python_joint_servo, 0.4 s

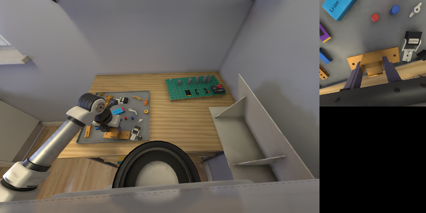R joints -111 87 88 138 91 94 -20, 479 216 53, 0 0 -100, -12 -99 0, 44. Torso joints 641. Base. Head -3 54. Camera 243 -4 572, 58 -3 -81, -6 -100 0
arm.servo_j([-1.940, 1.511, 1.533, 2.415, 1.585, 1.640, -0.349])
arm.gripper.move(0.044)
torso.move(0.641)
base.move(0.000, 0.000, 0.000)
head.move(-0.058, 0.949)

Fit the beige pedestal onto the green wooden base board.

arm.servo_j([-1.900, 1.554, 1.442, 2.406, 1.490, 1.669, -0.429])
arm.gripper.move(0.034)
base.move(0.000, 0.000, 0.001)
